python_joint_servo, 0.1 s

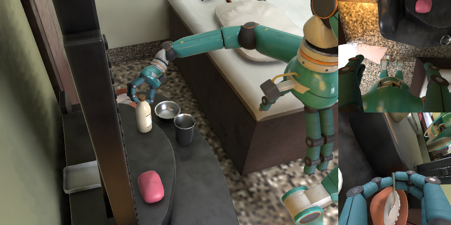R joints 36 85 -8 63 -28 50 121, 620 -539 660, 72 52 -47, 60 -10 80, 2, tips 0 -12 130, 12 8 131, -12 7 130. L joints 162 43 -76 83 -55 107 -8, 439 -17 991, 0 0 -100, 0 -100 0, 126, tips 0 75 145, 12 -74 147, -12 -74 147. Torso joints 211. Camera 737 242 1370, -22 -68 -70, -95 31 -1
right.servo_j([0.636, 1.483, -0.148, 1.096, -0.490, 0.878, 2.110])
right.gripper.move(0.002)
right.move_thumb(0.000, -0.012, 0.130)
right.move_index(0.012, 0.008, 0.131)
right.move_middle(-0.012, 0.007, 0.130)
left.servo_j([2.834, 0.756, -1.320, 1.449, -0.957, 1.870, -0.142])
left.gripper.move(0.126)
left.move_thumb(0.000, 0.075, 0.145)
left.move_index(0.012, -0.074, 0.147)
left.move_middle(-0.012, -0.074, 0.147)
torso.move(0.211)

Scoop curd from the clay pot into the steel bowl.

right.servo_j([0.479, 1.523, -0.048, 1.256, -0.510, 0.700, 2.029])
right.gripper.move(0.000)
right.move_thumb(0.000, -0.008, 0.128)
right.move_index(0.012, 0.004, 0.129)
right.move_middle(-0.012, 0.005, 0.129)
left.servo_j([2.836, 0.756, -1.319, 1.448, -0.956, 1.872, -0.142])
